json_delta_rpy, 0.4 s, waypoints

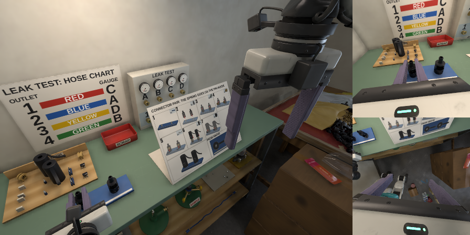R 364 -248 339, 0 0 -100, 0 -100 0, 128. L 501 208 76, 88 35 -33, 37 -93 0, 24. Base. Camera 156 -20 558, 80 -19 -56, -23 -97 0

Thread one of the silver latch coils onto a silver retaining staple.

{"right": {"position": {"x": 0.0, "y": 0.0, "z": 0.1}}, "left": {"position": {"x": 0.6, "y": 1.6, "z": 30.3}, "rotation": {"roll": -4.0, "pitch": 1.0, "yaw": 2.4}, "grip": 0.09}}
